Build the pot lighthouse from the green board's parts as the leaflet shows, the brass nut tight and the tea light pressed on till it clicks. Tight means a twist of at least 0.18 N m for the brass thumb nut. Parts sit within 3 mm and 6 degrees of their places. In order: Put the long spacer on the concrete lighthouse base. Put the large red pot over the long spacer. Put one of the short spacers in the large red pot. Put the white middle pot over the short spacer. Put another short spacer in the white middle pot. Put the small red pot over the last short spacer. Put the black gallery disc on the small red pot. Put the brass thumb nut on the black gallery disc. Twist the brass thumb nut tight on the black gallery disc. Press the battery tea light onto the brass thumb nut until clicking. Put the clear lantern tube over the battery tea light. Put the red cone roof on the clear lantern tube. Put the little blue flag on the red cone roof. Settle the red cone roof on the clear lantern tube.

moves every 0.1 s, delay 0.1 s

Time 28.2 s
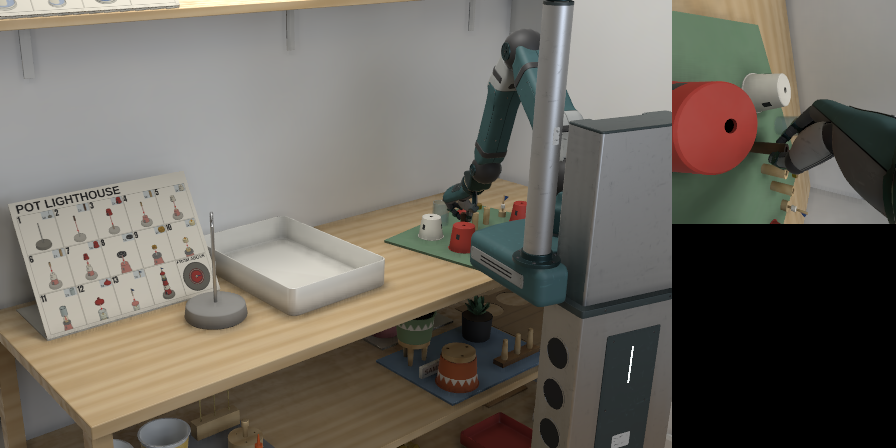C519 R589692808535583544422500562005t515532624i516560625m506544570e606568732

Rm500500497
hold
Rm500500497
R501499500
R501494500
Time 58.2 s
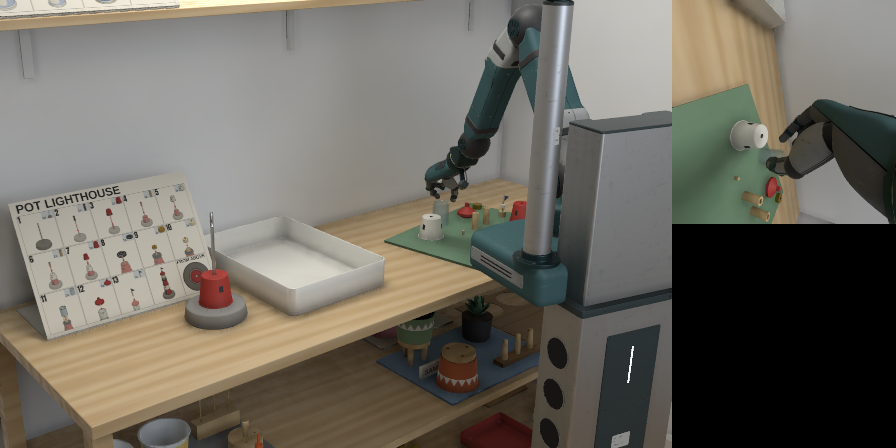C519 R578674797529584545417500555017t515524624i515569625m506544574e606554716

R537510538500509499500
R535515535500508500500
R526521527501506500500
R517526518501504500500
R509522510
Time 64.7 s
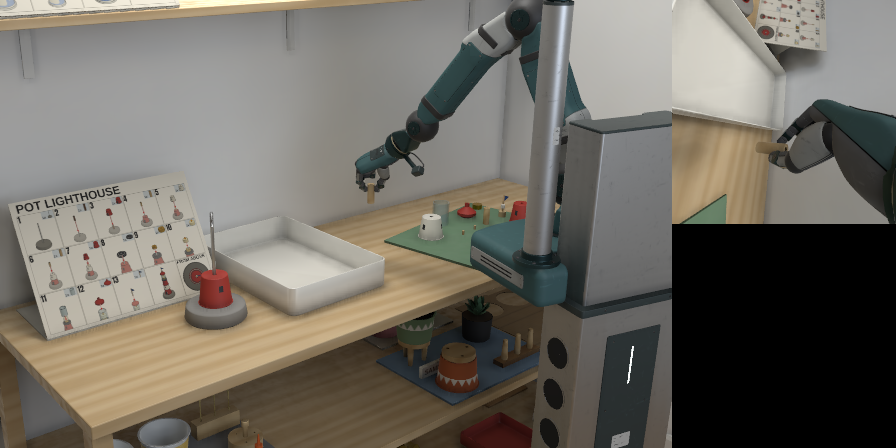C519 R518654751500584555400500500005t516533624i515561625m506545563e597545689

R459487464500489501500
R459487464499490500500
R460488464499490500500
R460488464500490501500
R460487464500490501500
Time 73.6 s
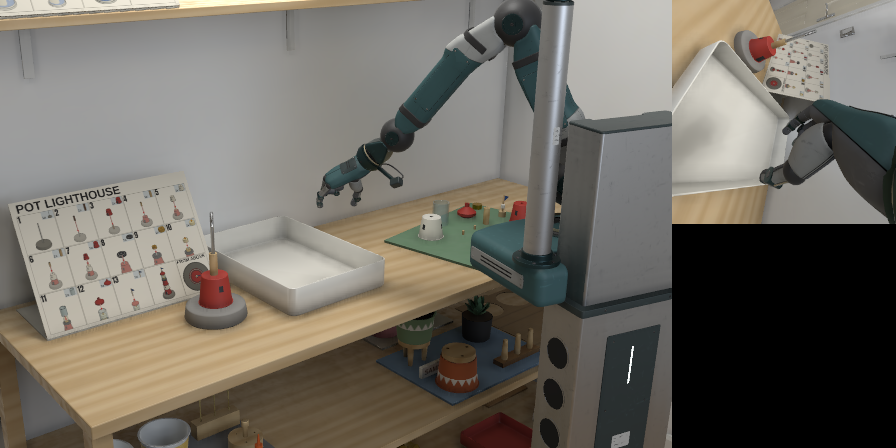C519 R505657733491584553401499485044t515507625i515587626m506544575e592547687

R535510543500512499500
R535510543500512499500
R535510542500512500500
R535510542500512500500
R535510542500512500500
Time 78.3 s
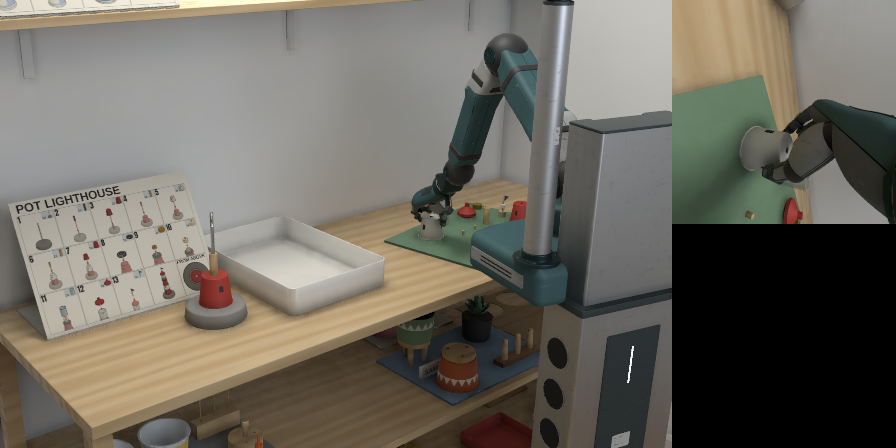C519 R567694805527585546414500551034t515513625i515580626m506544569e596570731

R500497500
R500492500
R500486500
R500479500
R499470499
R497460497
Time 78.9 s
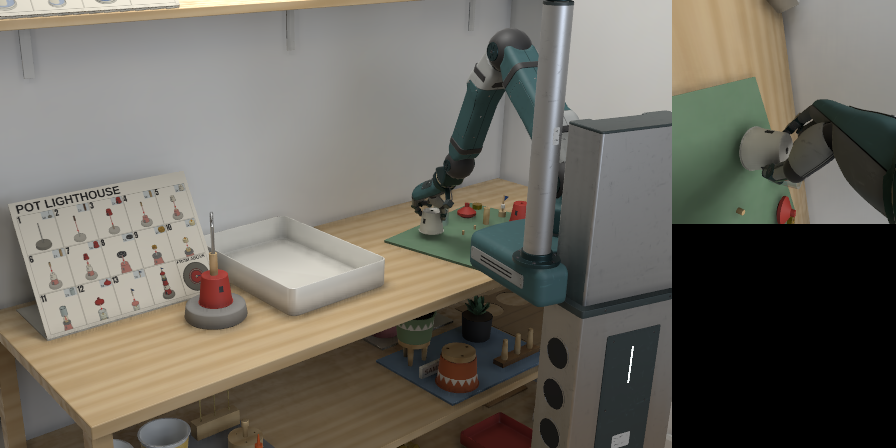C519 R566686805527585546414500551034t515513625i515579626m506544569e598564725

R491457491500498500500
R483459484500496500500
R474465477500493500500
R467474470500491500500
R463481467500490500500
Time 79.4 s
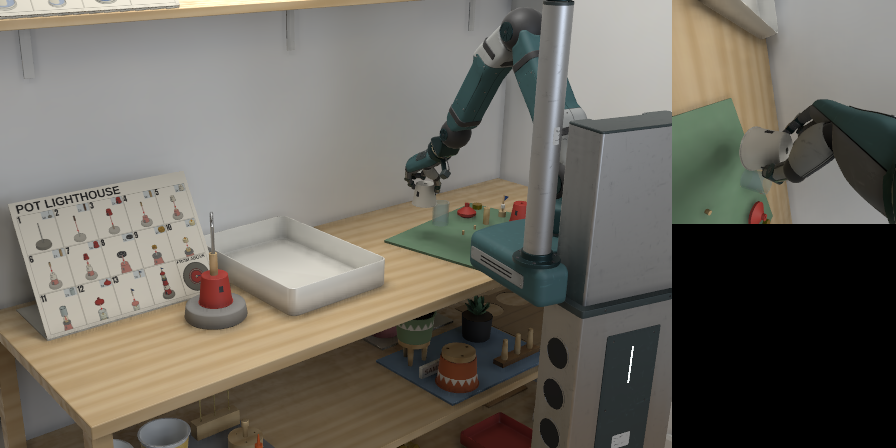C519 R557665797523584548410499544034t515513625i515579626m506544569e600552709

R461484466499490500500
R460486465499489500500
R460487464500489500500
R459487464500489500500
R459488463499489500500
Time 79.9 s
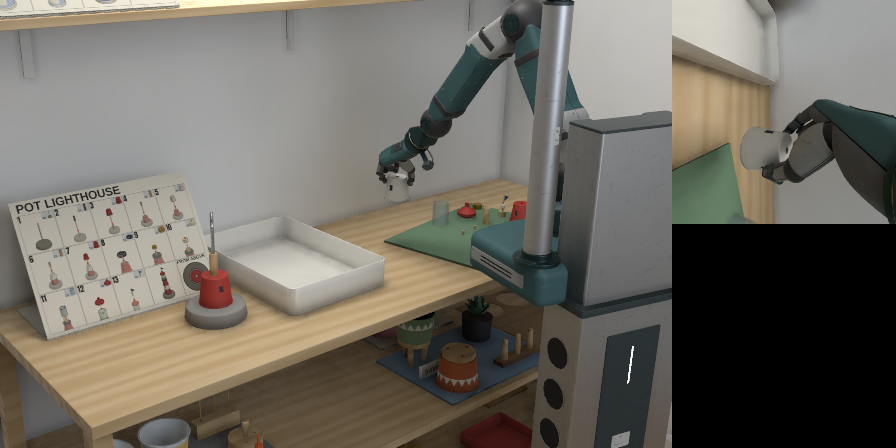C519 R536657778513584552403500525034t515513625i515579626m506544569e598548699

R459489463499489500500
R459489463500489501500
R459488464500489501500
R459488463499489500500
R459488463499489500500
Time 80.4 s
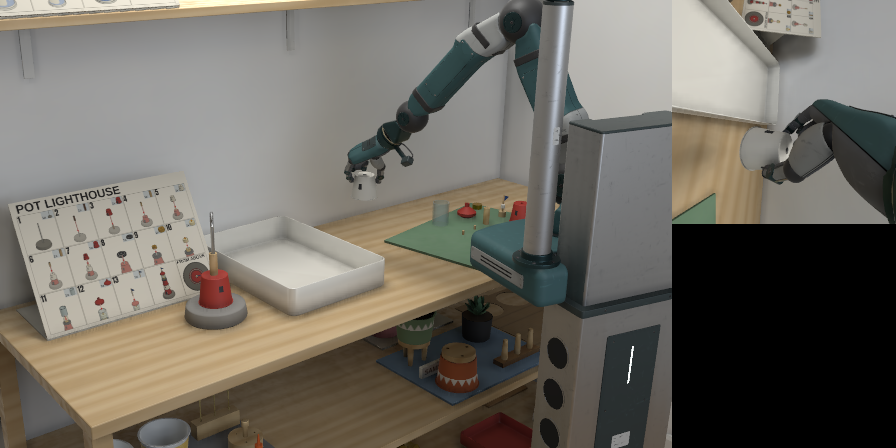C519 R514650760502585553400500504034t515513625i515579626m506544569e595547692

R459488463500490501500
R459489463500490501500
R459489463500490500500
R459489463500490500500
R460488462500491501500
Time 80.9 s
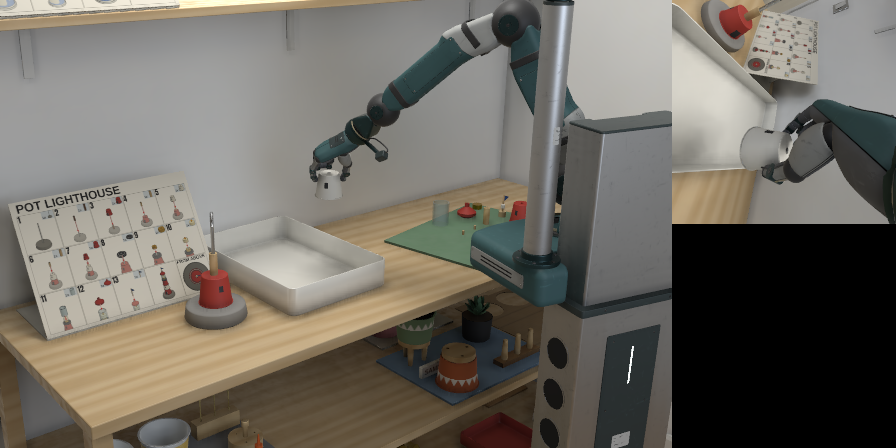C519 R492644741492585553401500485034t515513625i515579626m506544569e588548687

R460488462499491501500
R460488463499491500500
R460488463500491500500
R460489463500492501500
R460488463500492501500
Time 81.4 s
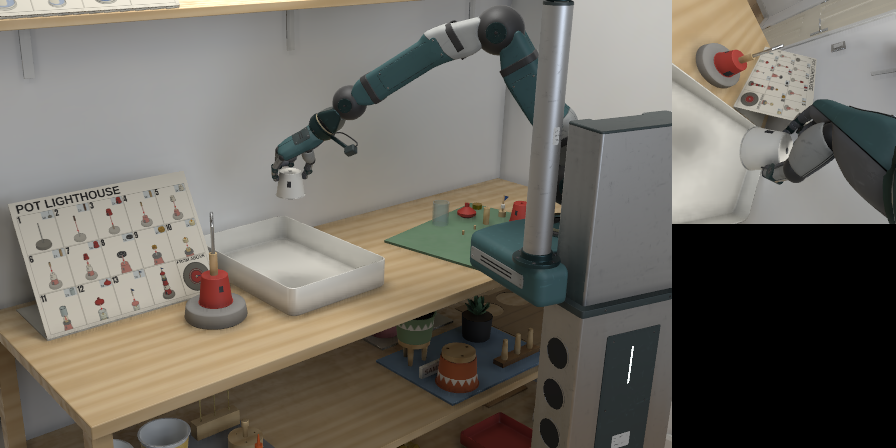C519 R472638724485585551405501470034t515513625i515579626m506544569e581551684

R461488463500492500500t499504499i501497499
R461488464500493500500
R461488464500493501500
R464489466500494501500
R470491471500495501500
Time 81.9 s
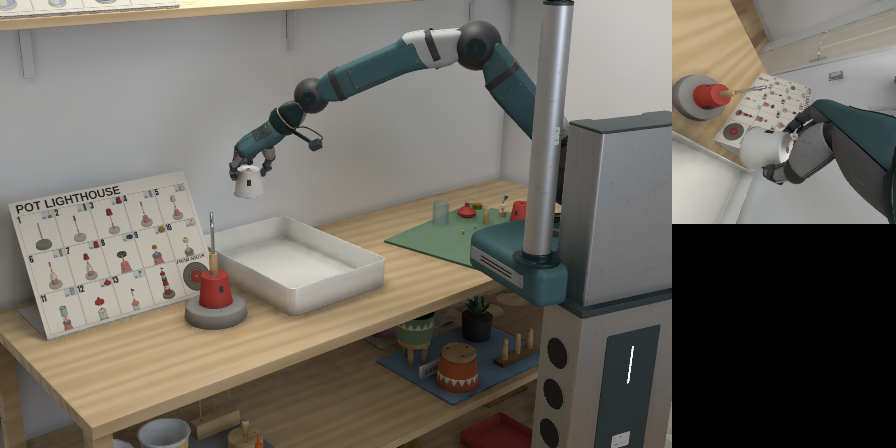C519 R448631703477585548410500456033t514513624i516579625m506544569e567561679

R477493478500496501500
R484495484
R491497490
R497499496500499500500
hold
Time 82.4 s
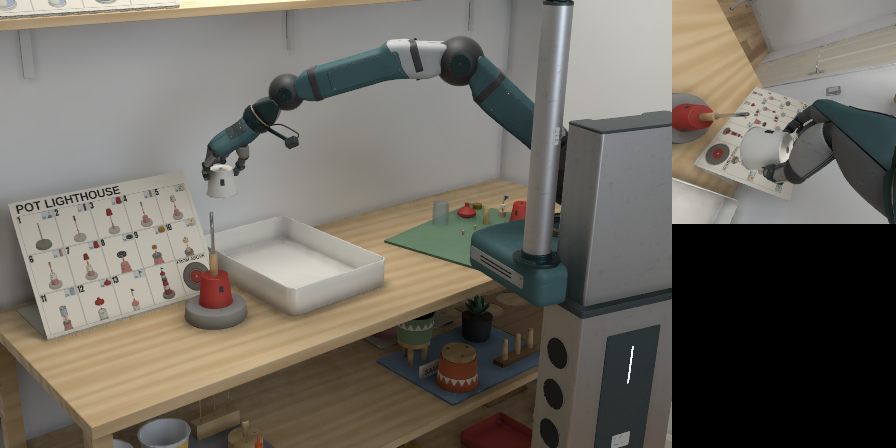C519 R438629694474585546412500452033t514513624i516579625m506544569e562565678

Rt501503500i500497500
hold
R499500496
R498500490500499501500
R496502481500497500500
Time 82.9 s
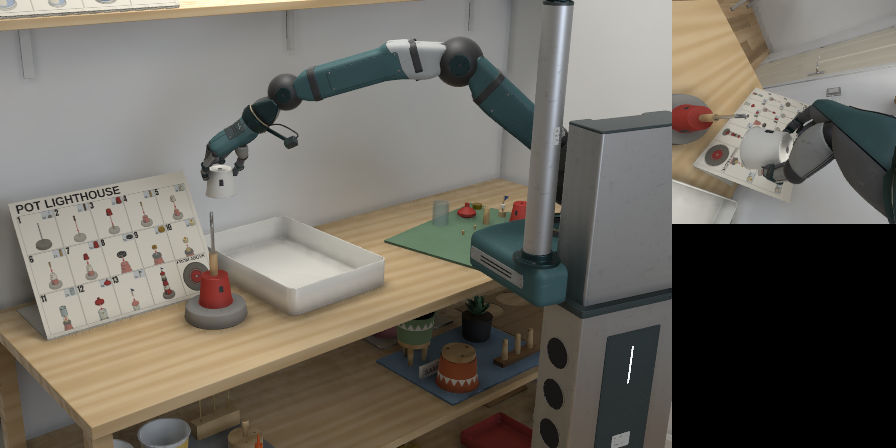C519 R438628693474585546413500451033t515513624i515579625m506544569e561565677

R494504472500495500500
R493512472500495500500
R495523480
R498530489500498500500
R499532496
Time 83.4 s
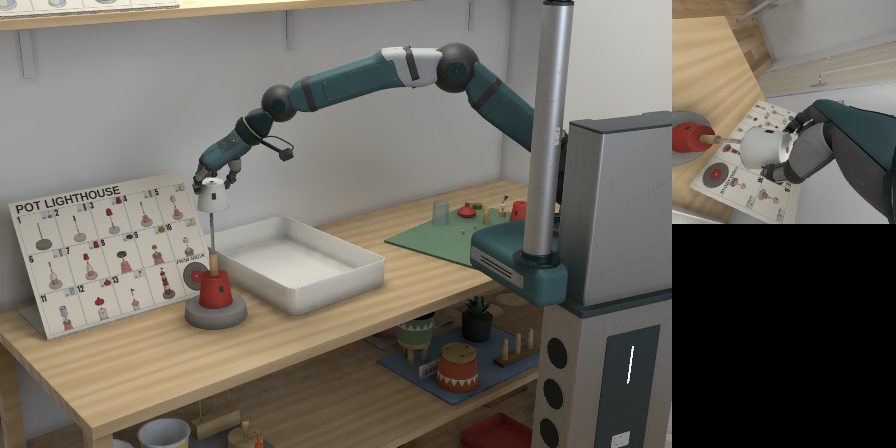C519 R435636681471585545416500445033t515513624i515579625m506544569e558569673

R500527499
R501520499
R501512499
R500504500
hold
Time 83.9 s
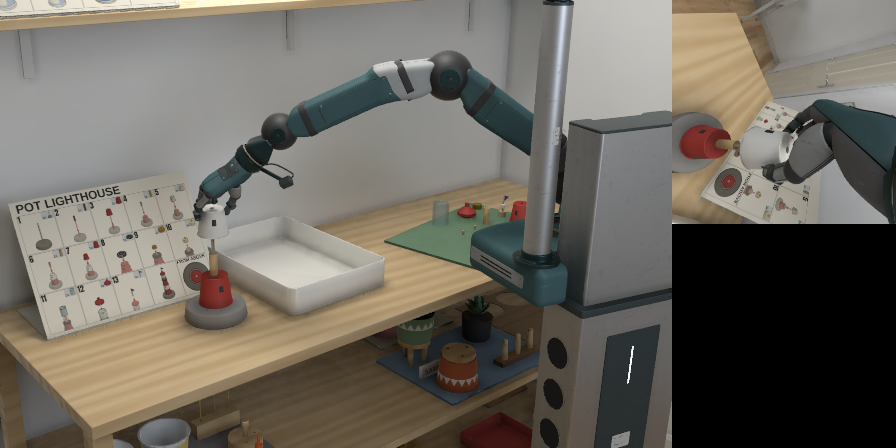C519 R435647681471585545417500445033t515513624i515579625m506544569e556572673

hold
hold
R500501500
R500503500
R500504500
R500504500
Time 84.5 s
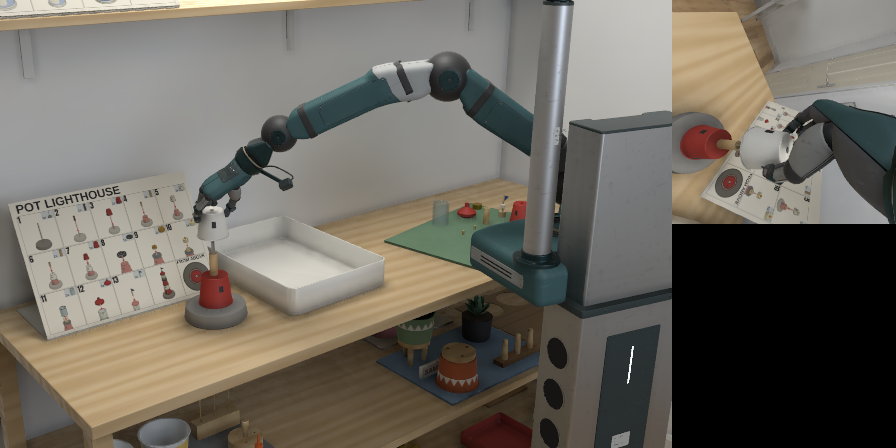C519 R434648681471585545417500445033t515513624i515579625m506544569e555572673

R501504501
R501504501
R500504500
R500505500
hold
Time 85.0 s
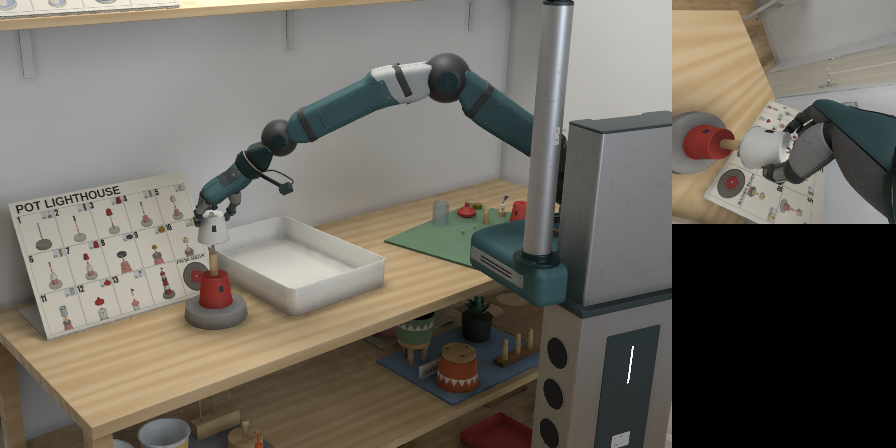C519 R434651681471585545417500445033t515513624i515579625m506544569e555573673

R501501500
hold
hold
hold
R500505500
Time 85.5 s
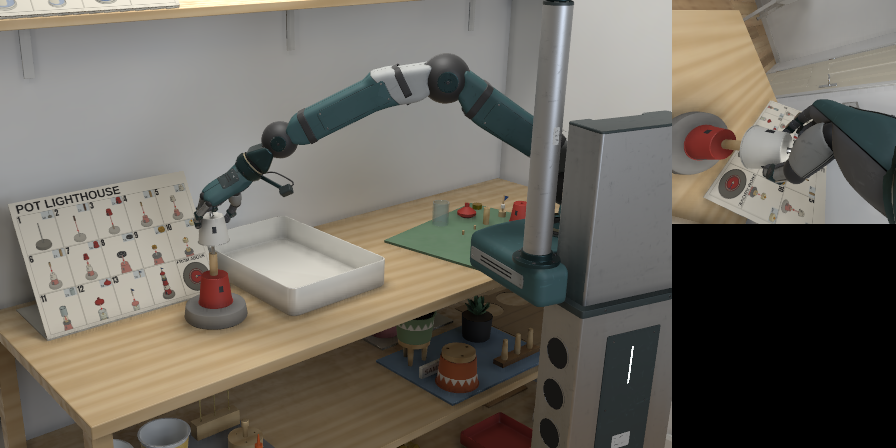C519 R435651681471585545417500445033t515513624i515579625m506544569e555573673

R500512500t502503500
R500520500
R500526500
R500529500
R500529500
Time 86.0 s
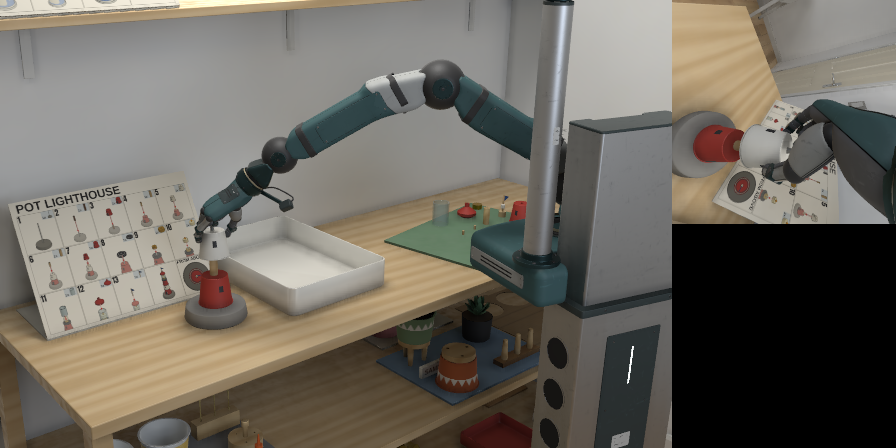C519 R434662681471585545417500445033t516513624i515579625m506544569e552577673

R500524500
R500517500
R500512500t499503500
R500509500t499502500i500498500
Rt500501500i500499500
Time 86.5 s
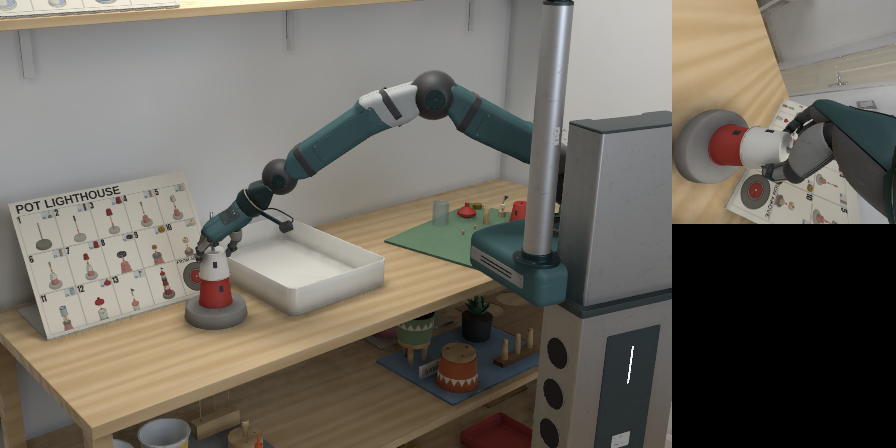C519 R434672681471584545417500445033t515513624i515579625m506544569e549582673

Rt501499500i500501500
Rt501497500i500503500
Rt501495500i500505500
Rt500495500i500506500m500500502
Ri500504500m500500504
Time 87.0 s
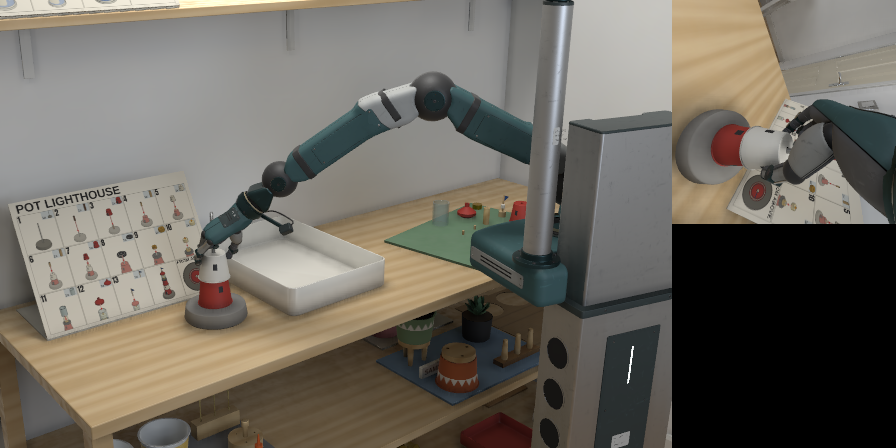C519 R434672681471585545417500445040t516509624i515584625m506544569e549582673

hold
Rt499500500m500500503
hold
Rm500500502
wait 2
R503496496m499500502
R507491490500499500500
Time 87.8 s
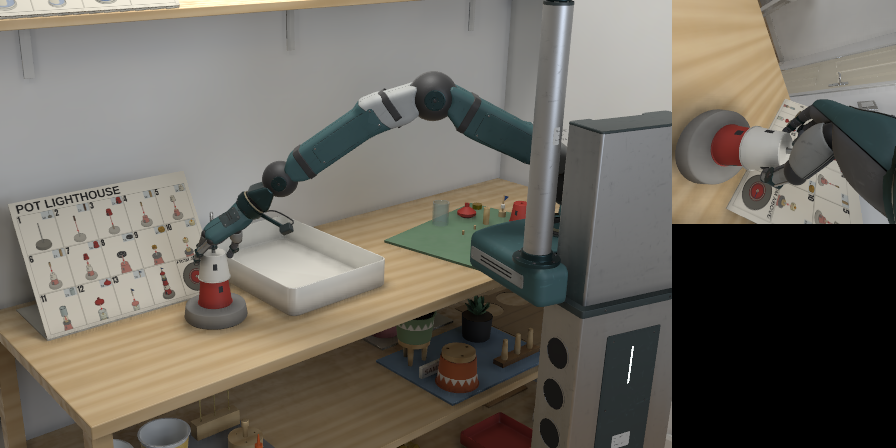C519 R434672681471584545417500445042t515507624i515586625m507544574e549581673

R511483484500498500500m499500500
R514473480500497500500m500500499
R514463480500497500500
R514455483500497500500t500506500i500494500
R518453489t500512500i500488500
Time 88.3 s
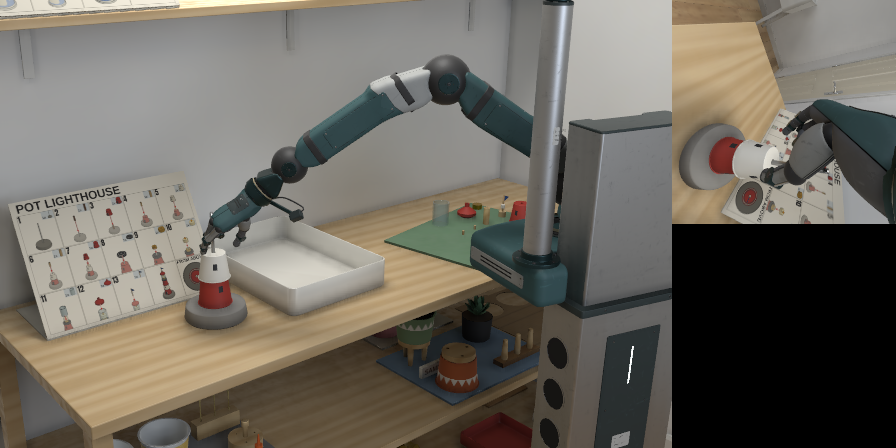C519 R440660673468584543419499441042t515507624i515586625m506544575e556572670

R523457497i500488500
R530472513500502499500t500510500i500488500
R536489527500505499500t500508500i500495500
R538501535500506500500t500501500i500495500
R537506538500507500500t500502500i500498500
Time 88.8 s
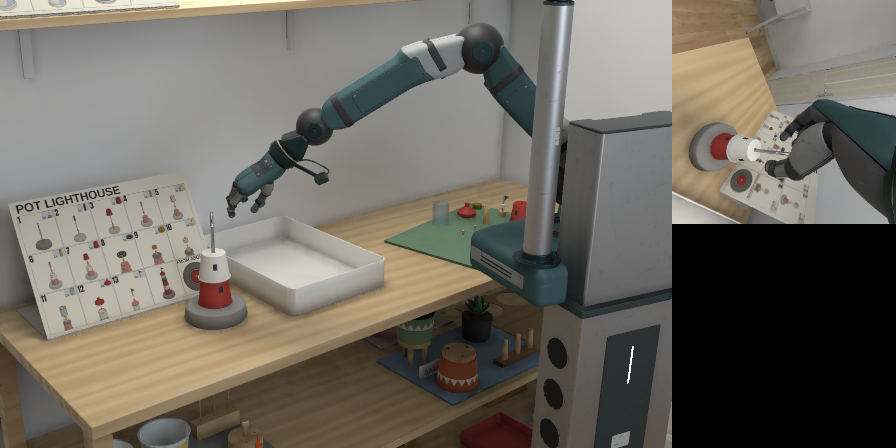C519 R456642677469584544418499443020t515522624i515571625m506543574e574554672

R537508540500507499500i500497500
R537509540500508499500t500503499i500496499m500500498
R536509540500508500500t500502500i500498500m501500500
R536509540501508500500t500503500i500497500m500500498
R537509541501508499500t500501500i500499500m500500501
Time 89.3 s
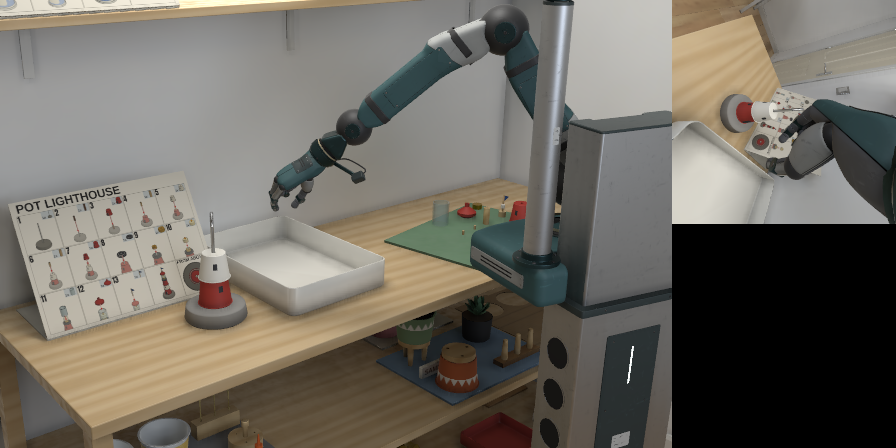C519 R477647697475584548410499455016t515524624i515568625m506543573e585548677

R537509541500509499500i500502500
R537508541500510500500
R537508541500510500500t500499500
R537509540501510499500
R536509541501510499500
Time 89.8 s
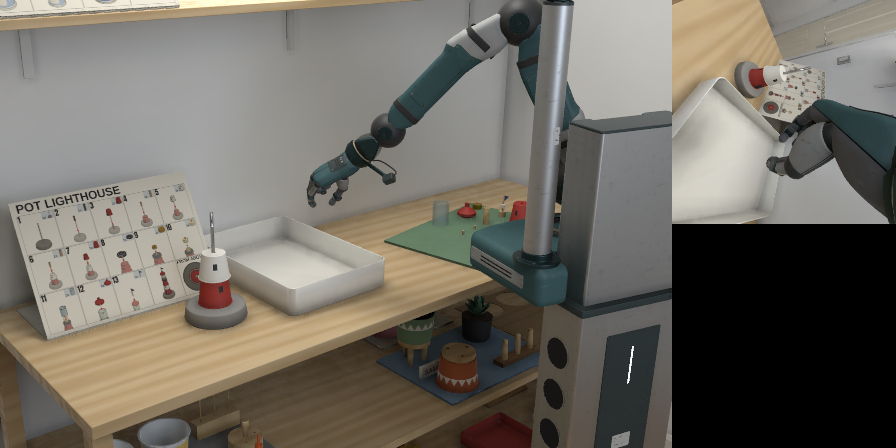C519 R497652718484584552404499472017t515525624i516569625m506543574e594545681

R536509541501511499500
R537508541500511500500
R538508541501512500500
R538509541501512499500
R537509541500512499500
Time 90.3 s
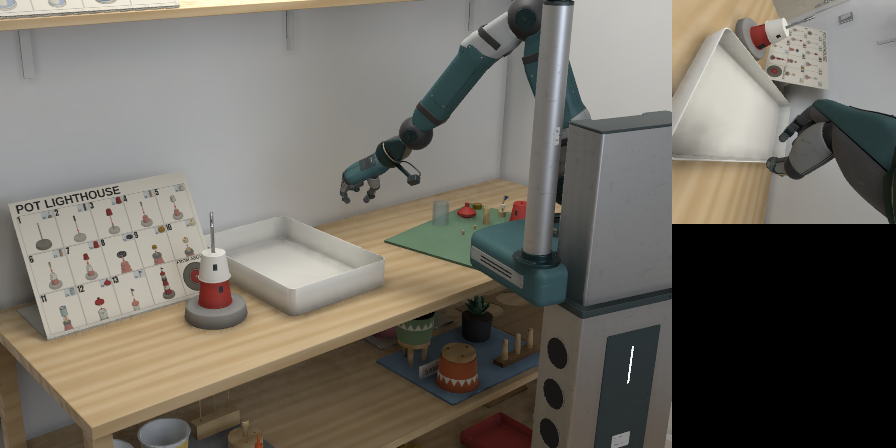C519 R517656738495584554400499492017t515524624i516570625m506543574e599544686

R537509541500512500500
R538508542501512500500
R539508542501512499500
R538509541501513499500
R538509541500513500500
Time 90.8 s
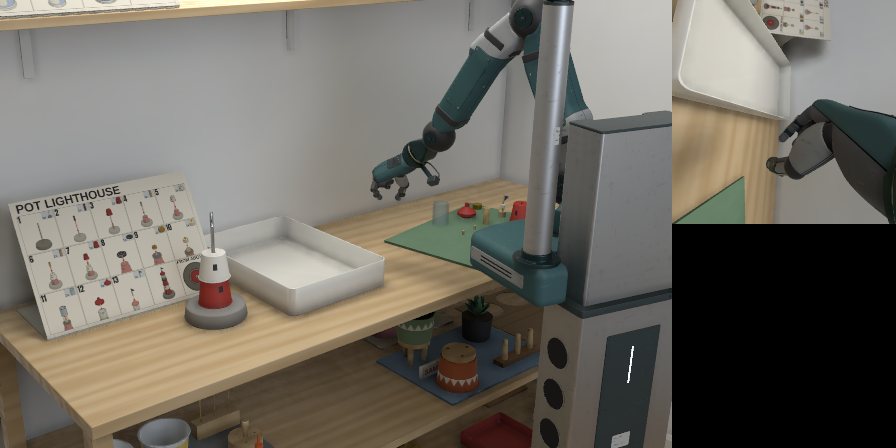C519 R538661759508584554401500515017t515524624i516570625m506543574e601545693

R538508542501513500500
R539508542501512499500
R539509541501512499500
R539509541501512500500
R538508541501512500500
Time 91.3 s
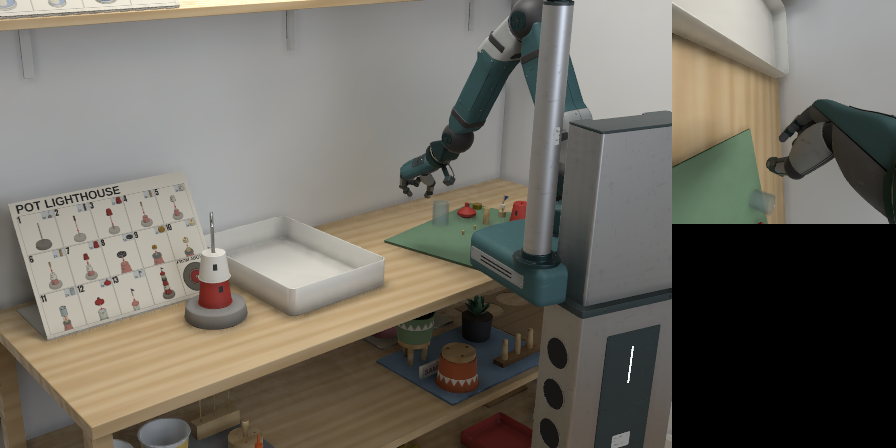C519 R556666777519584552406500535017t515524624i516570625m506543574e602547701

R538508541500511499500
R539509541500511499500
R539509541501511500500
R539508540501510500500
R538508540501510499500
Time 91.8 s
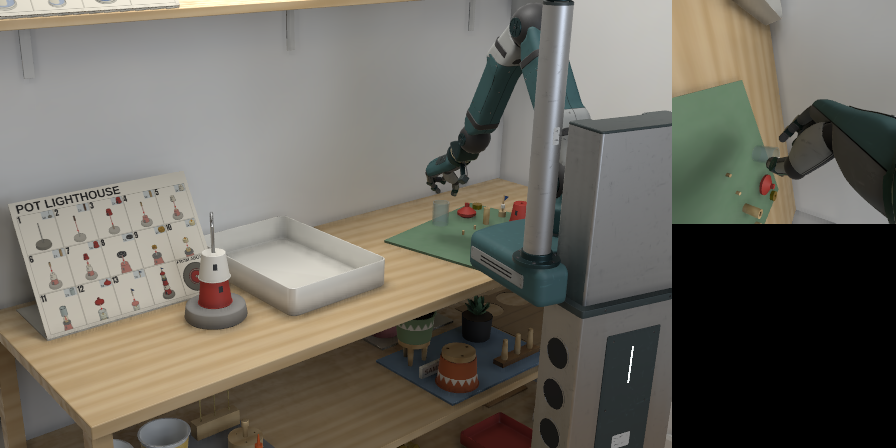C519 R579671800530583546417500555017t515524624i516570625m506543574e607554716

R538509540501509499500
R538509540501509500500
R538512539501509500500
R535516536500507500500
R526523527500505499500
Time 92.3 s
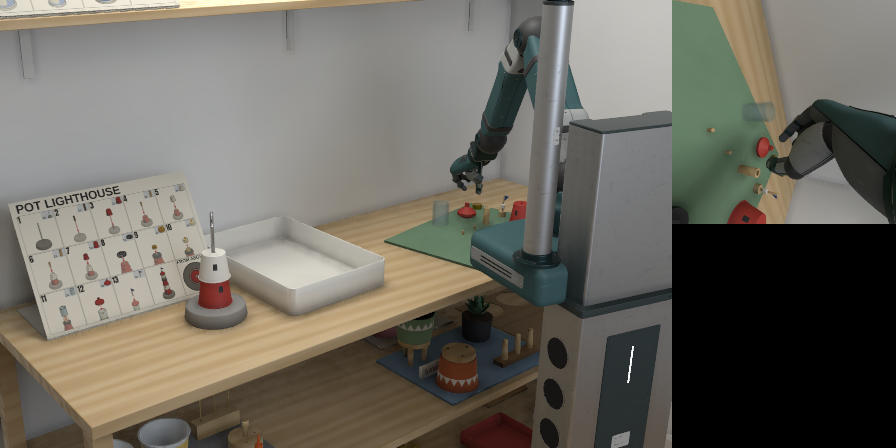C519 R599677821538583541427500568017t515524624i516570625m506543574e613563729

R517527518501503500500
R510522510501502500500
R506515505
R502507502
hold
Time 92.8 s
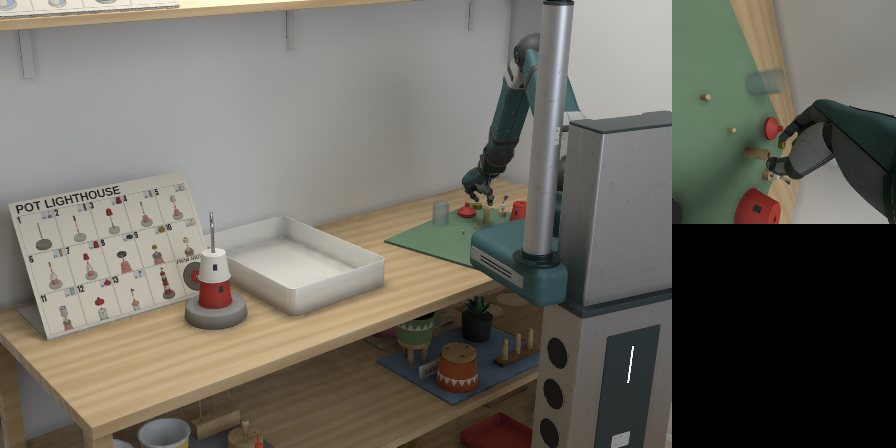C519 R606687828540583539430500572017t515524624i516570625m506543574e614571737

R500500500
hold
R501501500
R502505502500501500500
R504510504
R505514506500501500500
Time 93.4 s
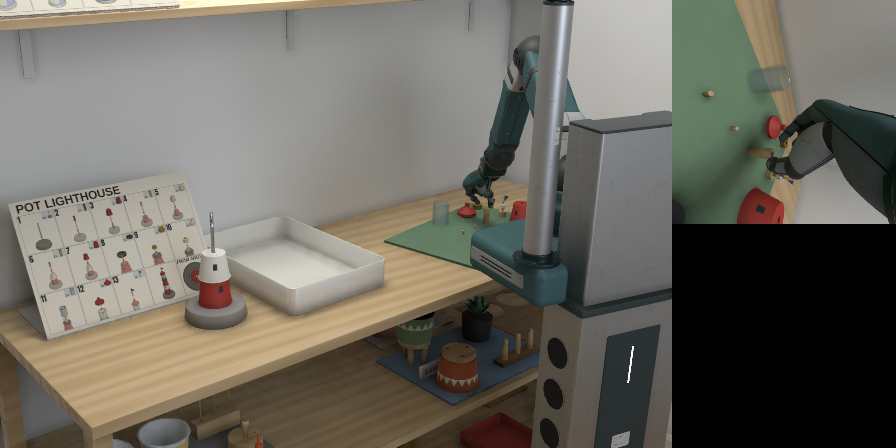C519 R607690828540583539431500572017t515524624i516570625m506543574e614573738

R506515506500501500500
R505513505500501500500
R504509504
R502505502
R501502500
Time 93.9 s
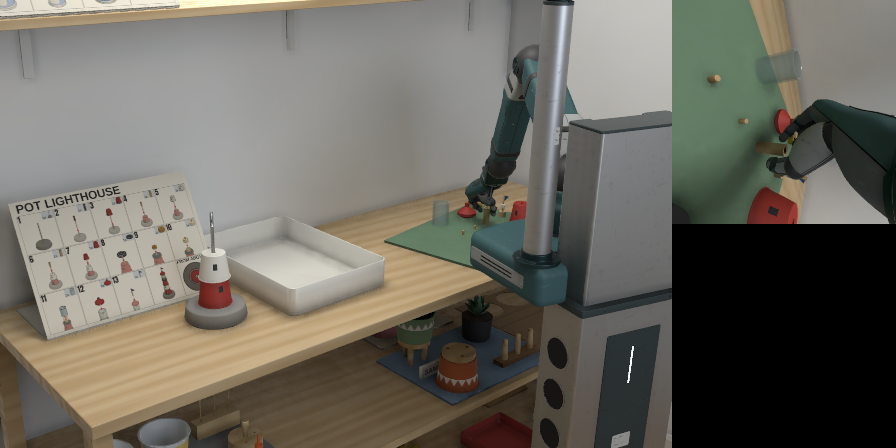C519 R609696831541583538432500573017t515524624i516570625m506543574e615578742

hold
Rt500504500i500495500
hold
hold
Rt500504500i500495500
Ri500495500
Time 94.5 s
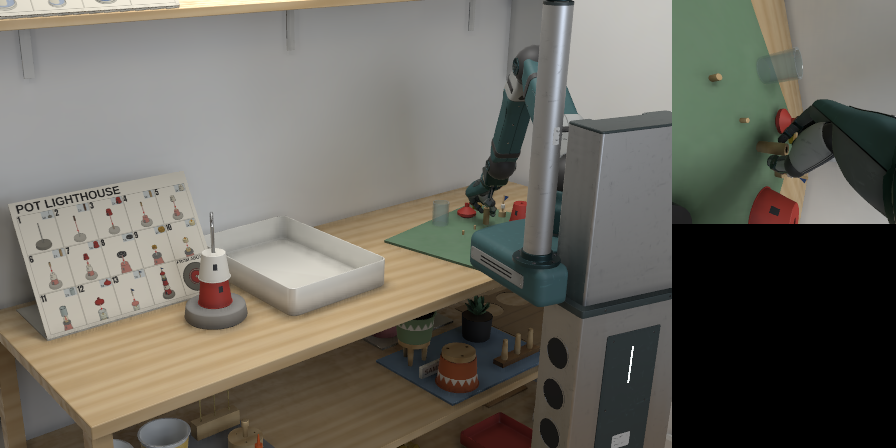C519 R609696831541583538432500573011t515528624i516565625m506543574e615578742

Rt500503500i500495500
Rt500503500i500495500
Rt500503500
Ri500496499
Rt500506498i501493497m500500497
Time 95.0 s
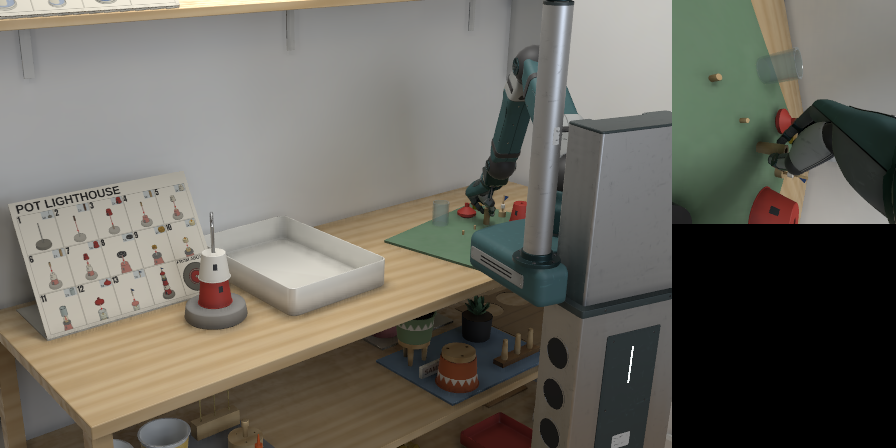C519 R609696831541583538432500573006t515531624i515560626m506543574e615578742

Rt501508497i502491496
Ri501492497m500500497
Rt501510498i501491498m500500497
Rm500500497
Rm500500497
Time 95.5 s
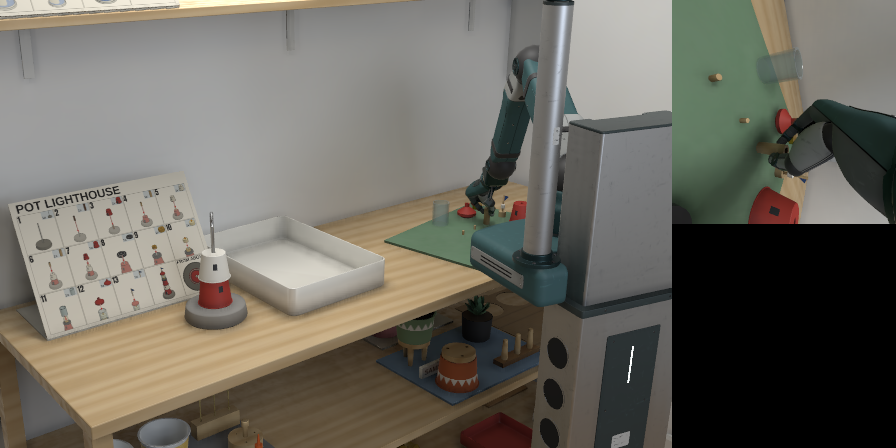C519 R609696831541583538432500573005t515531624i516559625m506544570e615578742

hold
Rm500500497
R500499500
R500495500
R500489500m500500497
R500482500
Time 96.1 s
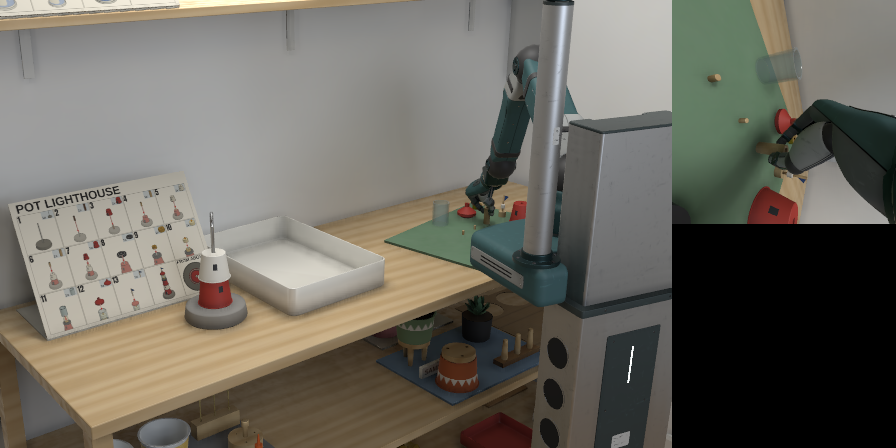C519 R609694831541583538432500573005t515531624i516559626m506544566e615576741

R499476499
R493470493500499500500m500501498
R484467486500497500500
R474473476500495500500
R466482469500493500500
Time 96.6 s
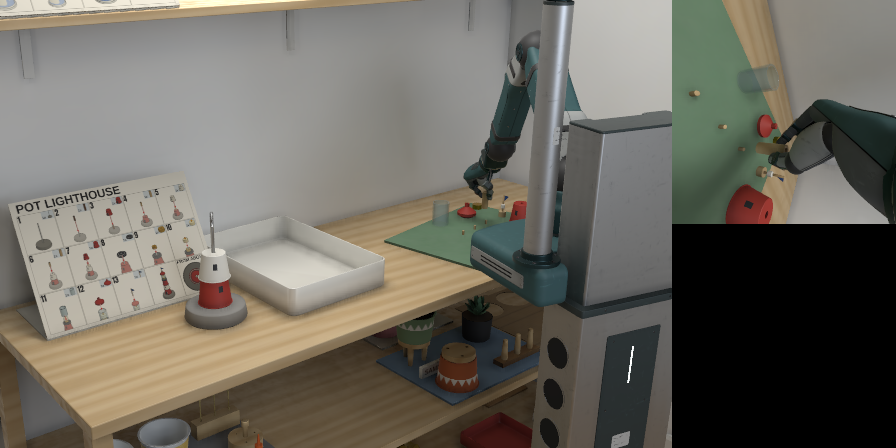C519 R604680826540583540430500571005t515531624i516559626m506545563e613565731

R462487467500492500500
R461488466499491500500
R461488465499491500500
R460489465500490500500
R460489465500490500500
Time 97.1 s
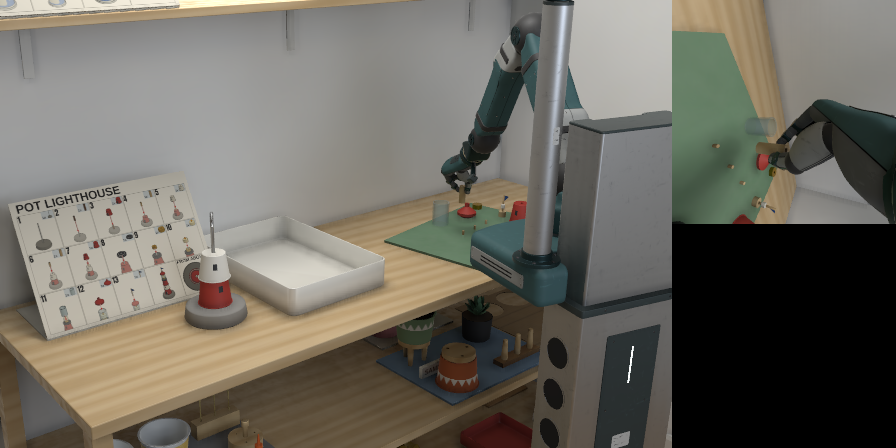C519 R583672808533583546419500559005t515531624i516559626m506545563e607555718

R460489465499490500500
R459488465499490500500
R459488465500489500500
R459488465500489500500
R459488464499489501500
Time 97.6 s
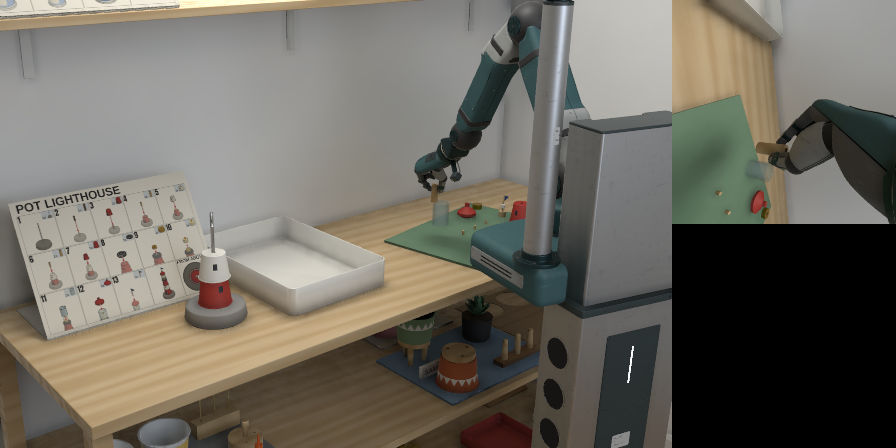C519 R562666790523582552409500541005t515531624i516559626m506545563e603549706

R459489464499489501500
R459489464500489500500
R459488464500488500500
R459488464499488500500
R459488464499489500500
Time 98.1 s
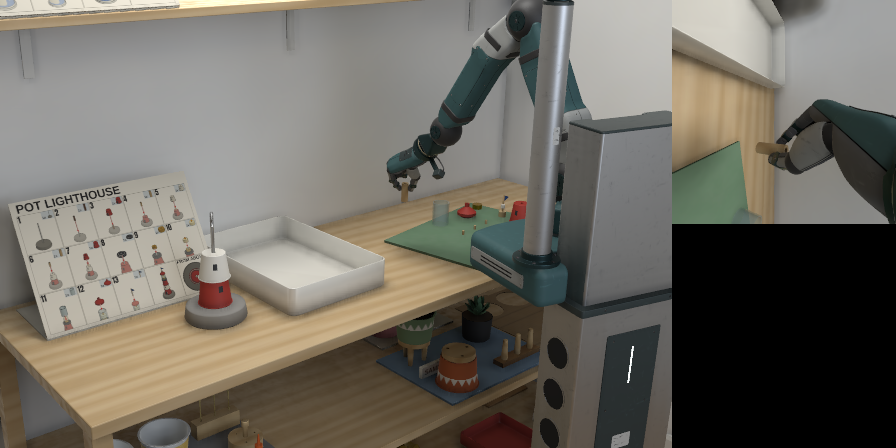C519 R540659771512582555402500521005t515531624i516559626m506545563e600546696

R458488464499489501500
R458488464500488501500
R459488464500488500500
R459488463499489500500
R459488463499489501500
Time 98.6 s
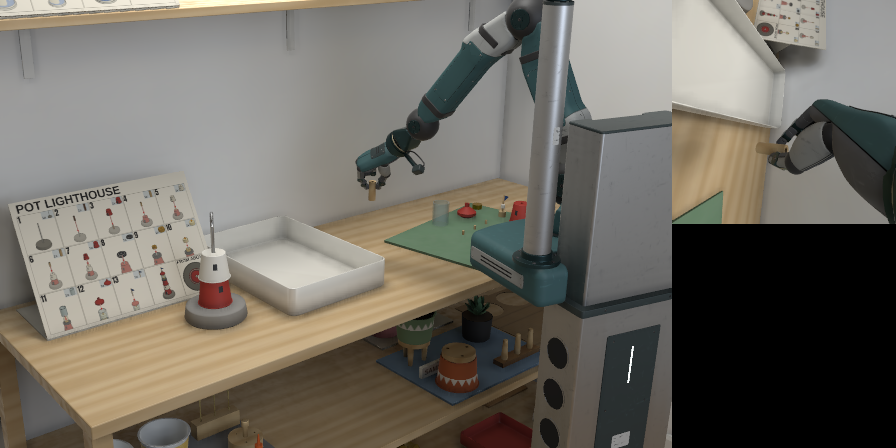C519 R519653753500583556400500500005t515531624i516559626m506545563e598545689

R459488463500489501500
R459489463500489500500
R459488464500490500500
R459488464499490501500
R460488463499491501500
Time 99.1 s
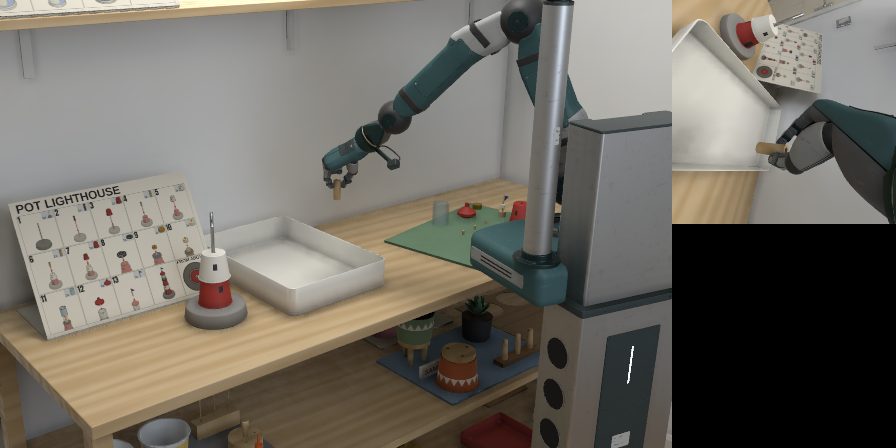C519 R497646735489583555402500480005t515531624i516559626m506545563e592546685

R460488463500491500500
R460488463500491500500
R460488463500491501500
R461488463500492501500
R461488464500492500500
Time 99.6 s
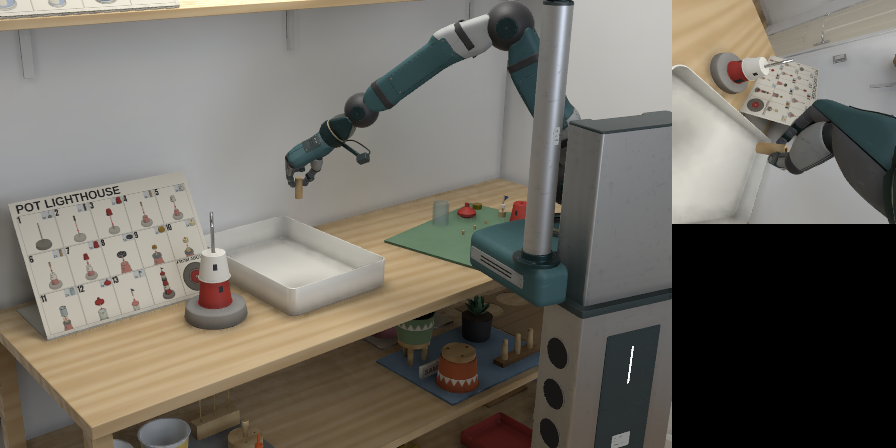C519 R475640716480583552407500464005t515531624i516559626m506545563e583550681

R461488464500492500500
R461488464500493501500
R461488464499493501500
R461489463500493501500
R461491464500493501500
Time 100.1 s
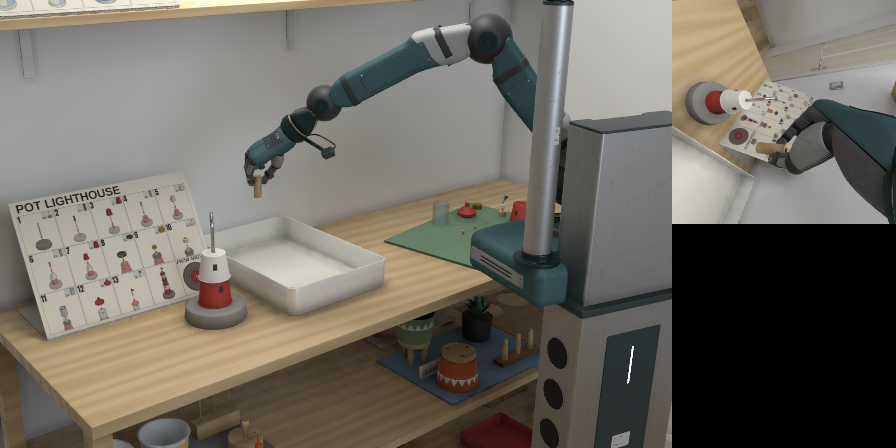C519 R453633697473583549413500451005t515531624i516559626m506545563e571557677

R462494465500494501500
R467498469500495500500
R474502475500496500500
R485507484
R494510493
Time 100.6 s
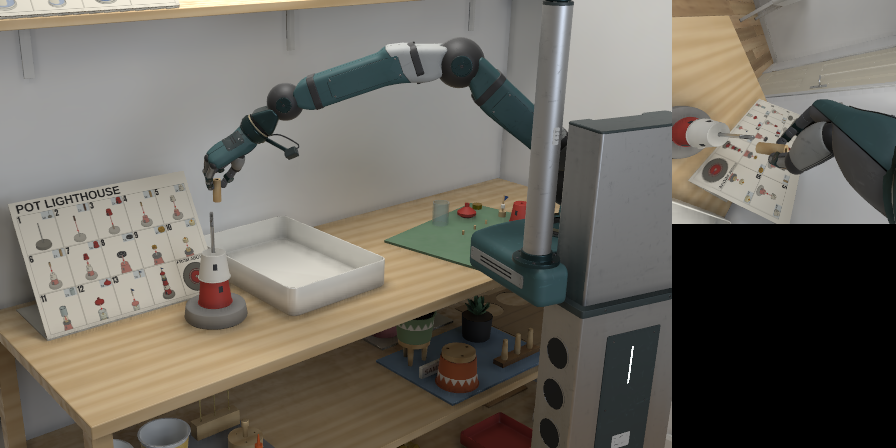C519 R435632682469583546418501443005t515531624i516559626m506545563e559568673

R498506498500500501500
R500502499500500501500
hold
hold
R500500500
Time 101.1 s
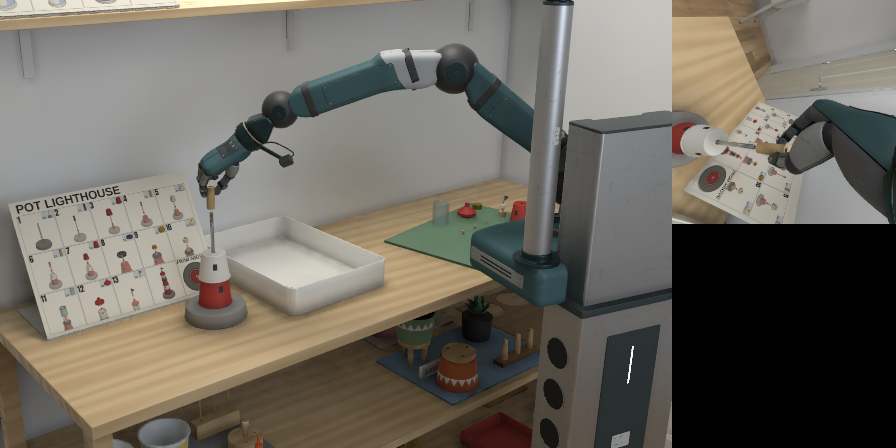C519 R434634681468583546418500443005t515531624i516559626m506545563e559568673

R500502500
R500504500500500499500
R500505500
R500506500
R501506500
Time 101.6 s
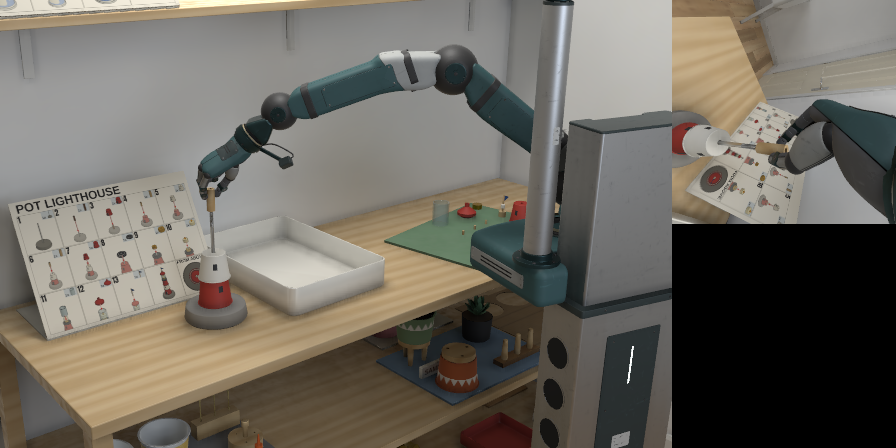C519 R434636681469583546418500443005t515531624i516559626m506545563e558569673

R501505500
R500504500
R500504500
hold
R500501500
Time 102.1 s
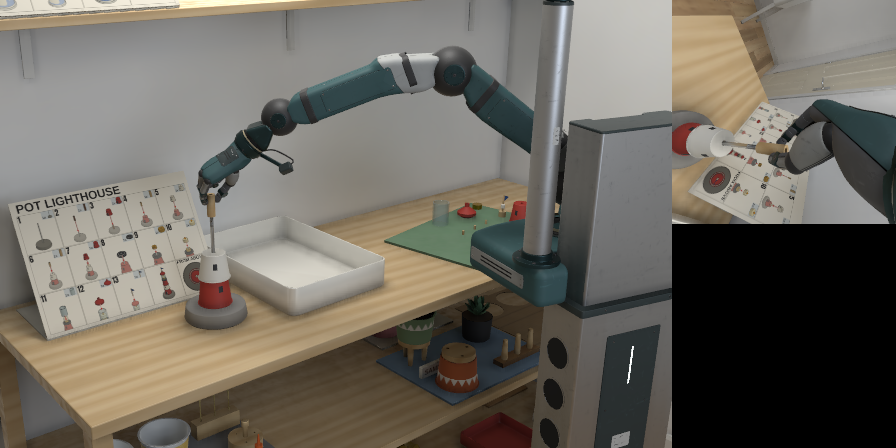C519 R434639681469583546418500443005t515531624i516559626m506545563e558569673

hold
hold
R501505500
R501511500
R500519500
